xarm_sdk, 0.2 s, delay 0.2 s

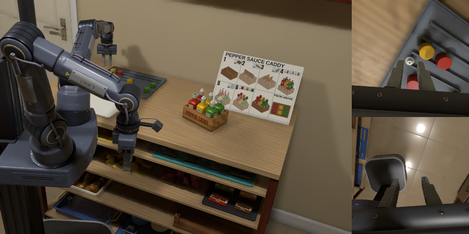R 350 -330 242, 0 0 -100, 0 -100 0, 40. L 95 826 70, 0 0 -100, 100 6 0, 24. Base. Camera 453 -1266 962, 3 86 -50, 100 1 7
right.set_servo_cartesian([349.6, -329.9, 241.8, 180.0, 0.2, -0.1])
right.set_gripper_position(308)
left.set_servo_cartesian([94.9, 825.8, 70.3, -179.8, 0.0, 93.4])
left.set_gripper_position(187)
base.move(0.0, 0.0, 0.0)

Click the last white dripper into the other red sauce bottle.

right.set_servo_cartesian([349.4, -329.8, 241.9, 180.0, 0.2, -0.1])
left.set_servo_cartesian([95.8, 813.1, 40.7, -179.8, 0.1, 93.4])
